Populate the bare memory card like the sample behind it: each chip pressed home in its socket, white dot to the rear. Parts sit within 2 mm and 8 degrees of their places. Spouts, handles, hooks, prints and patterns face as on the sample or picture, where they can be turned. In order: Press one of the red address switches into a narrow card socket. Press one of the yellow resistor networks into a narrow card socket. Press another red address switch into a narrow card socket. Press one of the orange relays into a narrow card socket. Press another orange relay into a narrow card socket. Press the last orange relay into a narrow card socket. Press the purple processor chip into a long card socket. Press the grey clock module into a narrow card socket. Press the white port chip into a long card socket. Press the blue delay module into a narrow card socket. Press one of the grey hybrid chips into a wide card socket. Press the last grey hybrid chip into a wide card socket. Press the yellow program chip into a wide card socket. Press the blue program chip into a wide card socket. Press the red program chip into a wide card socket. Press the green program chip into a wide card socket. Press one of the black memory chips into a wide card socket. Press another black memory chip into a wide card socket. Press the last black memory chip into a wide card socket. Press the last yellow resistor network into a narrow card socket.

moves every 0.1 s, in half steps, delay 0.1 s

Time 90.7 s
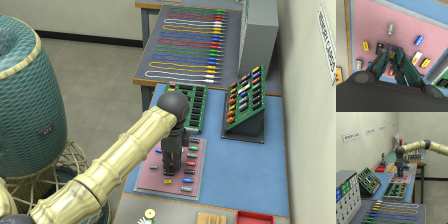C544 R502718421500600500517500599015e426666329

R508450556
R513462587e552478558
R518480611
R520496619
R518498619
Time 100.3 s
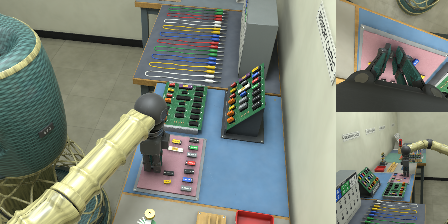C544 R488720419500600500515500599016e418667321

hold
hold
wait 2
R500498502
R500488502
R501474504
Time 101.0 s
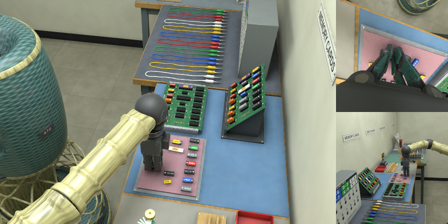C544 R488719419500600500515500599010e418667322

R508458525
R515450552e539474537
R526462582e559478555
R533482603e573478574
R535494613e578484583
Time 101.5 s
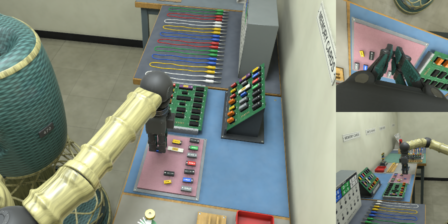C544 R492709432500600500515500599010e426661329

R535496613e574490586
R535498613e568492587
R535500613e565494592
R535500613
R535500613502502498500
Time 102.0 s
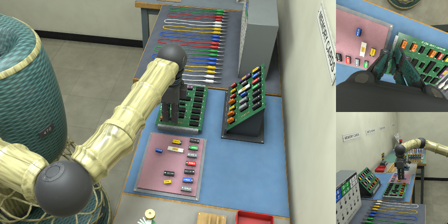C544 R503709467499600499515501599010e449657360

R535500611
R534500609
R532500601
R528502590
R524508571
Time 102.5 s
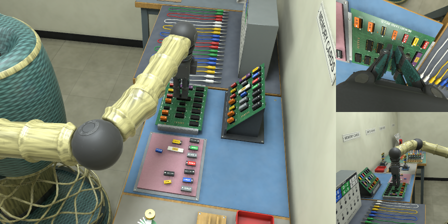C544 R511709493499600499516501599010e459656382

R518516553
R511520532
R506520517
R501514506
R500506500
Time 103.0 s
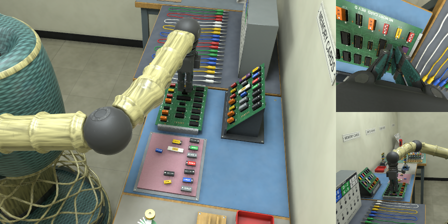C544 R515713504500600500516500599010e463658395

hold
hold
R500500500
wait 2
R500504500
R500510500
R498514500
R498516500
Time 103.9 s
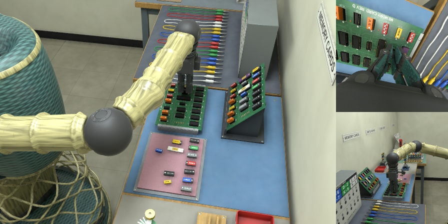C544 R515715504500600500516500599010e464659395

R500524500
R500536500
R500538500
R500534500
R500514500
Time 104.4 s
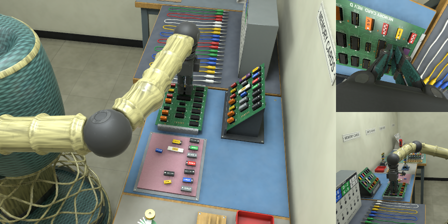C544 R515716504501600501516499599010e464660395

R500496500
R500492500
hold
hold
R500492500500502500510
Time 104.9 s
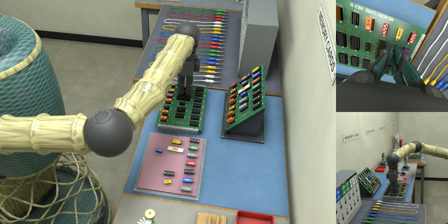C544 R515716504500600500516500599010e464660395

R500492500500502500506
hold
hold
hold
hold
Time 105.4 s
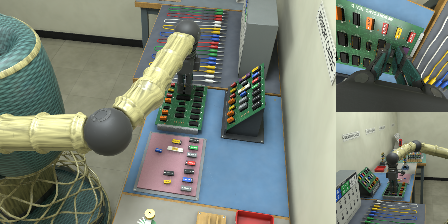C544 R515715504500600500517500599016e464659395

R498492500
R500480500
R498474480
R492478444
R487486411500502500504
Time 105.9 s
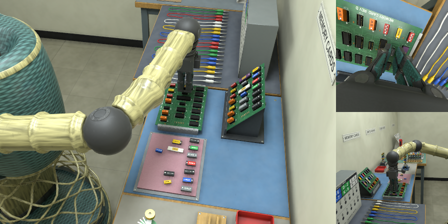C544 R514711501500600500517500599016e462657390

R484494389e468506399
R484498381500502500500
R484500379
R482500379500502502500
R482500381498504502500
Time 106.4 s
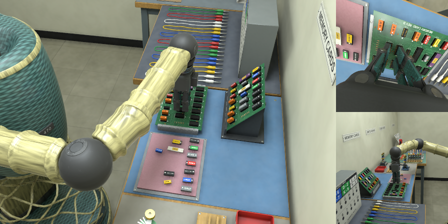C544 R510710470501600500519499598020e450658361

R484502389498504500500
R486502399
R489508412498502502500e455514436
R491518432498504502500e467522452
R495524456
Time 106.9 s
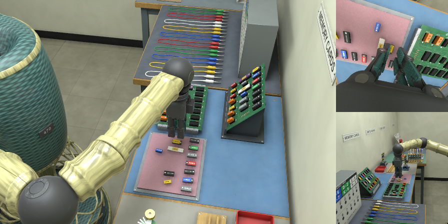C544 R506711442500600500522500598020e437661341

R497524476500502500500
R498518490
R499510496
R500504500
hold
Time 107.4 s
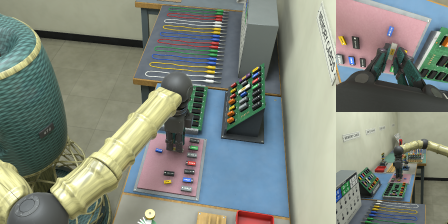C544 R505716437500600500523499597020e435664339

hold
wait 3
R500510502
R498520502
R498520500500502500500
R500514500
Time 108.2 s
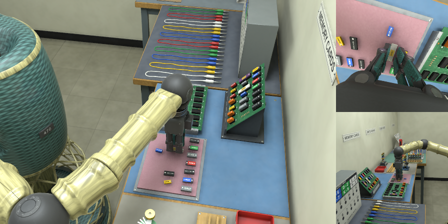C544 R505718437500600500523500597020e436665339

hold
R500502500500500500480
hold
hold
hold
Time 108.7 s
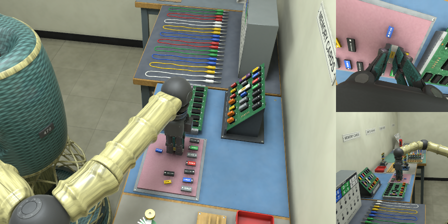C544 R505720437500600500524500597015e436666338

hold
hold
R500498502
R500488502
R501474504
R503458524
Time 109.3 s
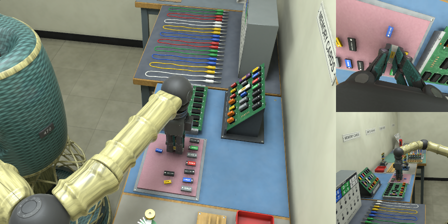C544 R505718437500600500524500597015e436665339

R507450550500498500500
R511462579
R514480601498496500500
R516492611e558492586
R515496614
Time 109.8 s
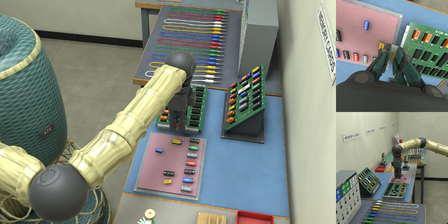C544 R508709459499600499522501598015e447658357

R514500610502498498500
R515500607502496498500
R514500599502496500500
R511502590
R510508572502498498500
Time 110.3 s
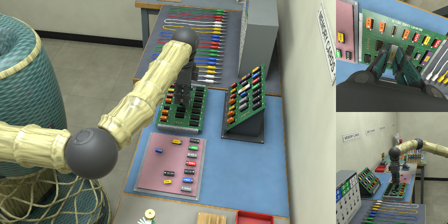C544 R512709488499600500519500598015e459656380

R508516554500496498500
R505520532
R501520516502498500500
R501512504502498500500
R500506500
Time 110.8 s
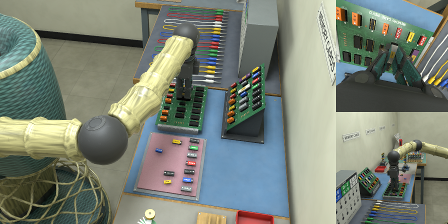C544 R513714496500600500517500599015e462658388

hold
hold
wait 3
R498504500
R498510500
R500516500
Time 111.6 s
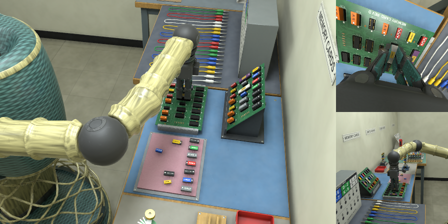C544 R513715496500600500517500599015e462659387

R500516500
R500510500
hold
hold
R500504500
R500500500500500500510
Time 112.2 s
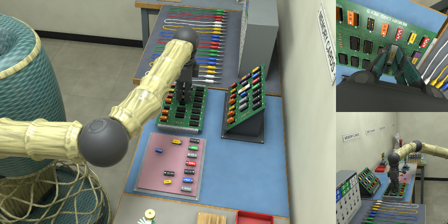C544 R513717496500600500517500599015e462660387

R500500500500500500505
hold
hold
hold
hold
R500496500
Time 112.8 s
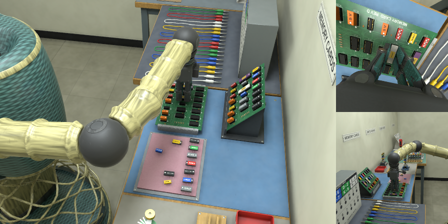C544 R513717496500600500517500599020e462660387

R500490500
R498486500
R498490500
hold
R500500500500500500480
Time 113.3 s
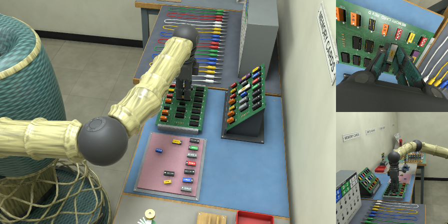C544 R513714496500600500517500599020e462659387

hold
R500500500
hold
R500502500
R500506500
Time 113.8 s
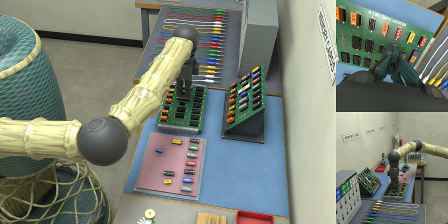C544 R513714496500600500517500599000e462659387

R500512500
R500520500
R500524502
R500534502
R500544502
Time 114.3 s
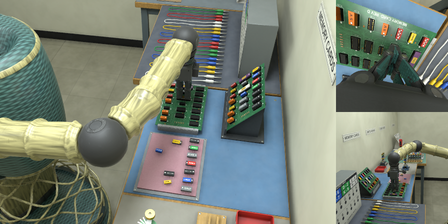C544 R513716496501600500517499599000e462660387

R500546502
R500542502
R500526502
R500510502
R500506500
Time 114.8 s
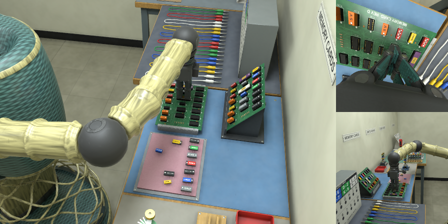C544 R513716496500600500517500599000e462660387

hold
hold
R500494498
R496482493500502500500
R486472464500504500500
R475470434500506500516e476492436
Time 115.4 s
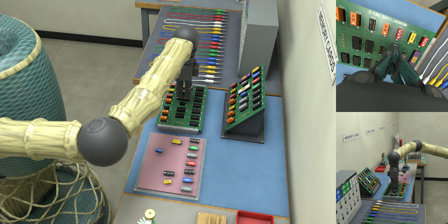C544 R513713495500600500518500598000e460657384

R470480408
R465494395500504502500
R462498392500506502500
R460500390
R462500390498504500500
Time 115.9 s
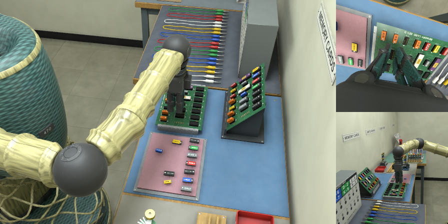C544 R503710468501600501523499597016e448657357

R462500394498506502500
R466502401498506502500e441510419
R471506412500506502500e443514426
R476514429500506502500e453514443
R481522449498504500500e467516460
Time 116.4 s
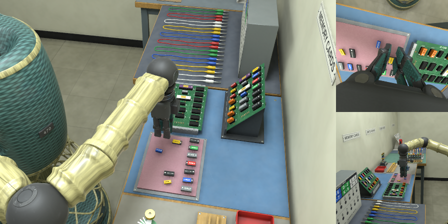C544 R494711441500600501528499596016e432660336

R489526470498504500500
R495524487
R499516496
R500506500500502500500
hold
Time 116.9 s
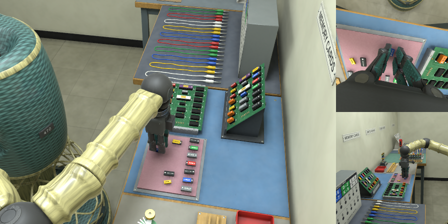C544 R492716435500600500530500595016e429663332

hold
hold
hold
hold
R500508500
R500514500
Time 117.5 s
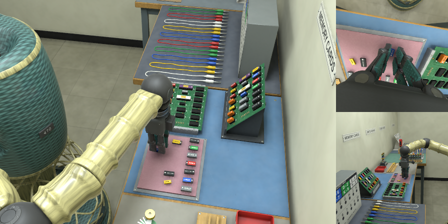C544 R492717435500600500531500595016e429663332

R500516500
R500516500
hold
R500502500498500500484
hold
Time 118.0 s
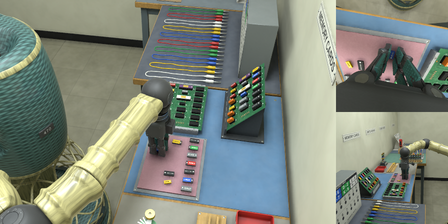C544 R492720435500600500531500595016e429664332

R500500502500500500500
hold
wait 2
R500498500
R500486500
R501470506
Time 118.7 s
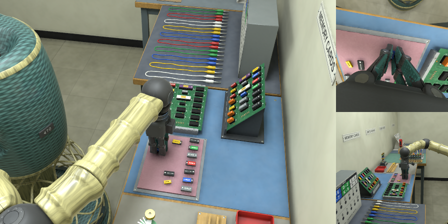C544 R492720435500600500531500595010e429664332

R511456530
R521450561500498500500
R535464595500494500500e562478577
R544484615500492500500e574488594
R547498621500494500500e574494603
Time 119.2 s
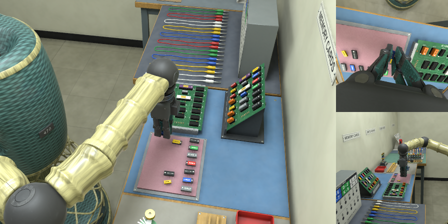C544 R497709448500600500529500596010e437657343

R544500619500494498500e565496602
R541500612502492498500e556498598
R536502601502492498500e549504592
R530508581502494498500e537506576
R524516562502494498500
